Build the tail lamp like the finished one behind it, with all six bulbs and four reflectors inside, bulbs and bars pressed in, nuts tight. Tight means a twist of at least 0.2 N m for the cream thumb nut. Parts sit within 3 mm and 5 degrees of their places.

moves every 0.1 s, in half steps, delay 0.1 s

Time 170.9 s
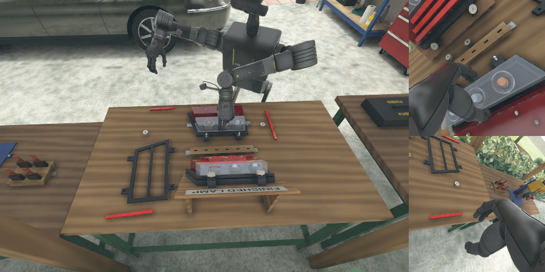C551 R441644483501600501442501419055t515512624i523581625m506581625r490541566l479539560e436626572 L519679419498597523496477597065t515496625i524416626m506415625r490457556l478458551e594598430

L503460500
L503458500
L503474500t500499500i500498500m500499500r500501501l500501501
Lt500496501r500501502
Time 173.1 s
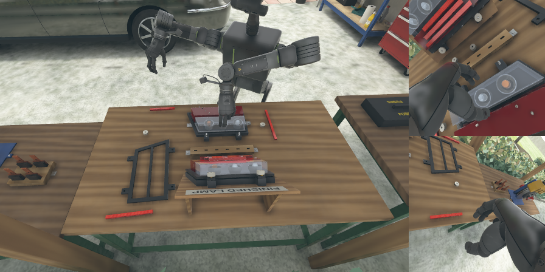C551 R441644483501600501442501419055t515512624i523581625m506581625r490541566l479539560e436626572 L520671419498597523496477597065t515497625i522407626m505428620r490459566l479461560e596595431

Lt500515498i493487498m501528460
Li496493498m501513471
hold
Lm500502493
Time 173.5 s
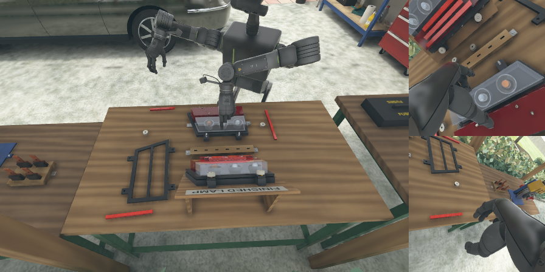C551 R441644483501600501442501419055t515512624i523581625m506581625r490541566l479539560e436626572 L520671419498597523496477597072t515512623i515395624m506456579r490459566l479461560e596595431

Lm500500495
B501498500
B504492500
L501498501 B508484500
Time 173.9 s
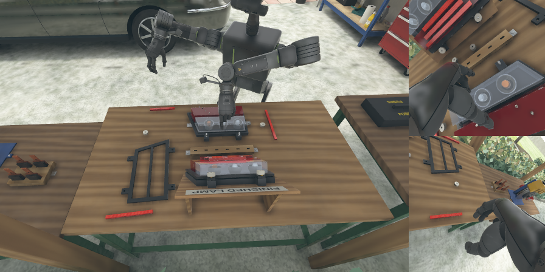C551 R441643483500600501442501418055t515512624i523581625m506581625r490541566l479539560e435626572 L519671419497597523496477597072t515512623i515394624m506456574r490459566l479461560e595595431

Le497494506 B512475500
B516467500
B519459500
B523452500
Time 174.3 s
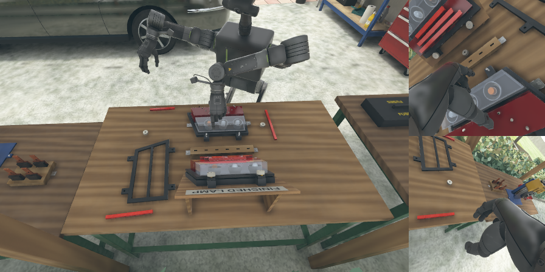C551 R426643483501600501442501419055t515512624i523581625m506581625r490541566l479539560e421626573 L505671419497597523496477597072t515512623i515394624m506456574r490459566l479461560e581595432

B525447501
B528442501
B529439500
B531436500
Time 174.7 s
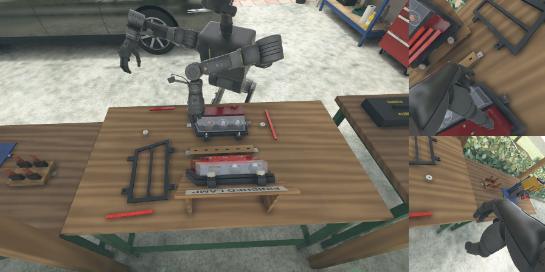C551 R400644484501600501442501418055t515512624i523581625m506581625r490541566l479539560e394626573 L478671420497597523496477597072t515512623i515394624m506456574r490459566l479461560e555595433

B531436500
B531435501
B531436500
B529438501
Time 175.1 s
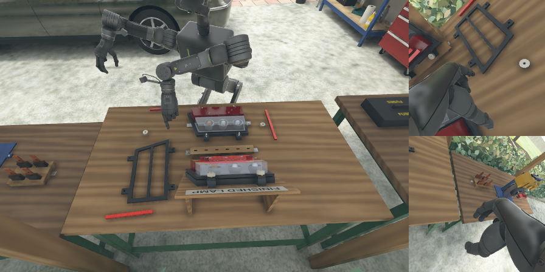C551 R370644484501600501442501418055t515512624i523581625m506581625r490541566l479539560e364626574 L448671421498597523495477597072t515512623i515394624m506456574r490459566l479461560e525595434

B528442500
B526446501
B523452500
B520458500
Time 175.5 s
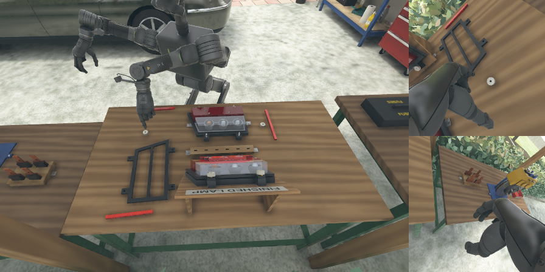C551 R344644485501600501442501418055t515512624i523581625m506581625r490541566l479539560e339626574 L423671421498597523495477597072t515512623i515394624m506456574r490459566l479461560e500595435

B516466500
B513473500
B509482500
B505490500
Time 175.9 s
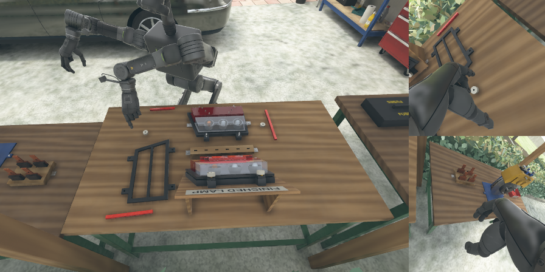C551 R331644486501600501442501418055t515512624i523581625m506581625r490541566l479539560e326626575 L410671422498597523495477597072t515512623i515394624m506456574r490459566l479461560e487594435

hold
hold
hold
hold
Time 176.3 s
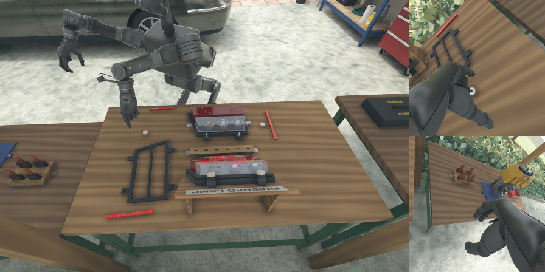C551 R331643485500600501442501418055t515512624i523581625m506581625r490541566l479539560e325626575 L410671422497597523495477597072t515512623i515394624m506456574r490459566l479461560e486595435

hold
hold
hold
hold
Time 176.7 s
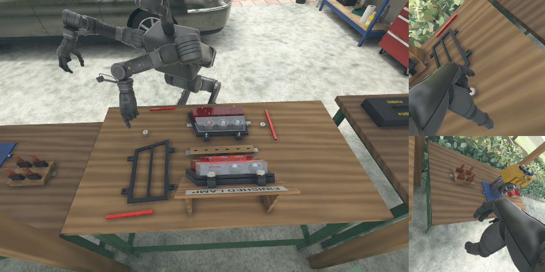C551 R330644485501600501442501418055t515512624i523581625m506581625r490541566l479539560e325626575 L409671422498597523495477597072t515512623i515394624m506456574r490459566l479461560e486595435

L508496488497518500500t500497501i500503501
L515496472494536500500t500491502i500508502
L525496453493548501500t500489501i500511501
R503498500 L533494441491552502500t500489500i500512500
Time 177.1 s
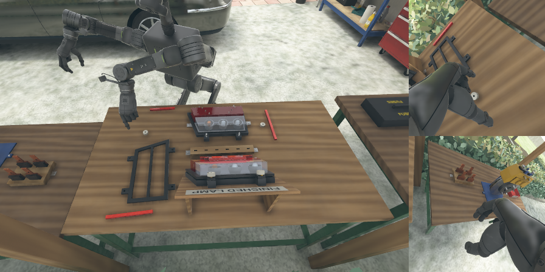C551 R331644486501600501442501418055t515512624i523581625m506581625r490541566l479539560e325626575 L412671417502598520515480597060t515504625i516402626m506456574r490459566l479461560e492597433

L540494425491558502500t500491498i500511494e570526479
L545496416491560502500t500491493i500512487e576534480
L548500407490562504500t500488485i500512483e576544480
L547504406491562505500t501489485i501510488e572552481
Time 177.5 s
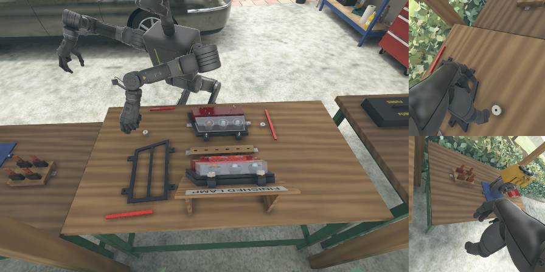C551 R331644485501600501442501418055t515512624i523581625m506581625r490541566l479539560e325627575 L420671400507599512552486584038t515491618i516419613m506456574r490459566l479461560e507603428

L548506405493562507500t501491488i501510494
L550510406493560507500t501489495i501510499
L551516408493560507500i501505500
L551524408493560507500t501493499i501505500
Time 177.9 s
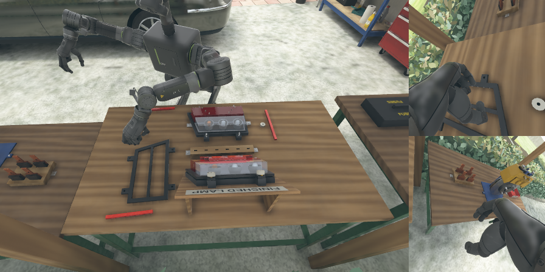C551 R331644485501600501442501418055t515512624i523581625m506581625r490541566l479539560e325627575 L429673381506600505582492556020t517478607i517431608m506456574r490459566l479461560e517616425

L548534410494560508500t500498500i500501500
L544544417495558510500t500501499i501504498m500500499r500500499l500500499
L536554432497552508500t500501500i500502500m501500500r500500501l500499500
L526560449495542507500t500497500l500499500
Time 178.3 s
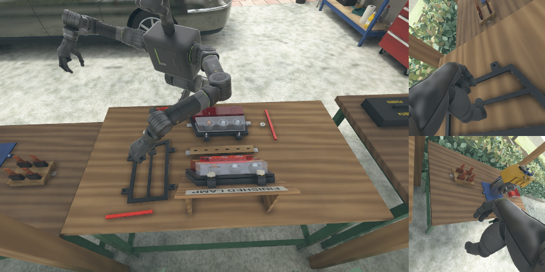C551 R331644485501600501442501418055t515512624i523581625m506581625r490541566l479539560e325627575 L437682364501600502598498521017t517477606i518434607m506456574r490460565l479461559e514632421

L517558471496526504500m500500501r500500501l500500501
L511548485497512503500t500498500e479526495
L506528495t500497499i500505499m500500499r500500498l500500499
L503508500499502499500t500499500i500501500m500501500r499500500l500500499
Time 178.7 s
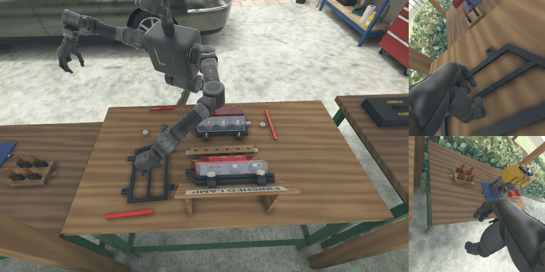C551 R331644485501600501442501418055t515512624i523581625m506581625r490541566l479539560e325627575 L439692359499600500600501509013t517473606i517435608m506456574r490460566l479461560e510638420

Lt500498499i500502499m500500499r500500499
Lt501500500i500498500m500500501r500500501l500500501
hold
L500504500
L500514500
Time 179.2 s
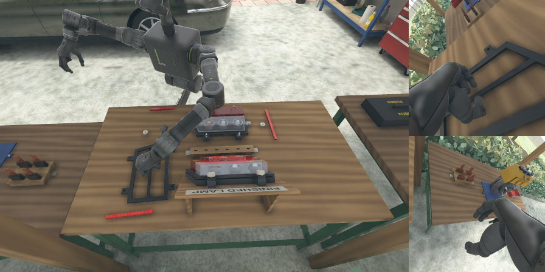C551 R331644485501600501442501418055t515512624i523581625m506581625r490541566l479539560e325627575 L439692359500600500600500509011t518472606i518435607m506457574r490460566l478461560e509638420

L501522501500498500500
L503522500
L503516500
hold
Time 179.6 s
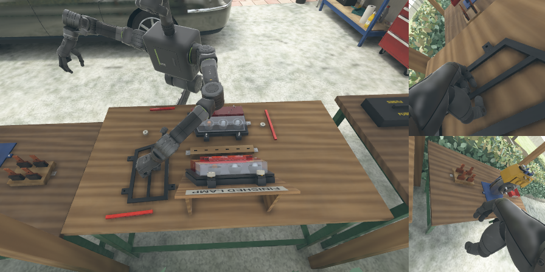C551 R331644485501600501442501418055t515512624i523581625m506581625r490541566l479539560e325627575 L439696359500600500600500510011t518472606i518435607m506457574r490460566l478461560e509640420

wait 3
Li499499501
L503500503
hold
Li499499502
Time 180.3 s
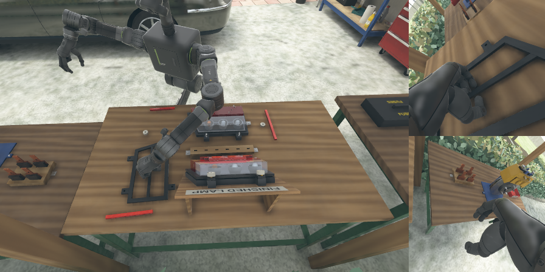C551 R331644485501600501442501418055t515512624i523581625m506581625r490541566l479539560e325627575 L439697359500600500600500510011t518472606i518435607m506457574r490460566l478461560e509641420

L501502501
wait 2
Lt500496501i501505501
hold
Lt500496500i501505500
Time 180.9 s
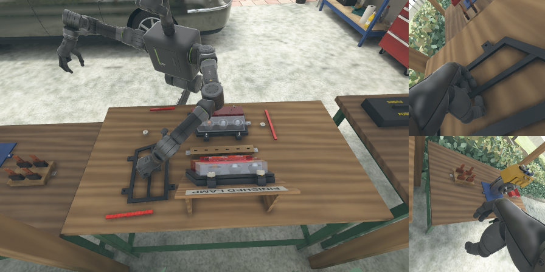C551 R331644485501600501442501418055t515512624i523581625m506581625r490541566l479539560e325627575 L439696359500600500600500510007t518469607i518438608m506457574r490460566l478461560e509641420

Lt499497500i500505500
Lt500498500i500505500
L504502502t500498500
Lt500497500i500500501
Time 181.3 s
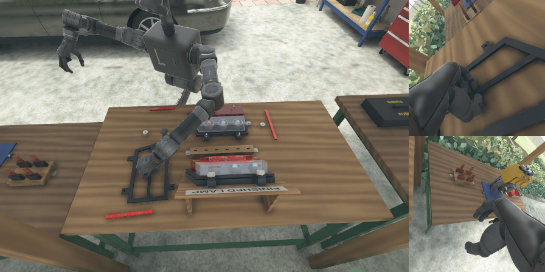C551 R331644486501600501442501418055t515512624i523581625m506581625r490541566l479539560e325627575 L439696359500600500600500510002t517466607i518442608m506457574r490460566l478461560e509641420

Lt500500499i500501499
Lt500498498i500503498m500500498r500500498l501500498
Lt500496497i501506497m500500497r500500497
L504498502m500500497l501500497
L504492502t501495498i501506498m500500497r500500497l501500497
L504486502m500500497r500500497
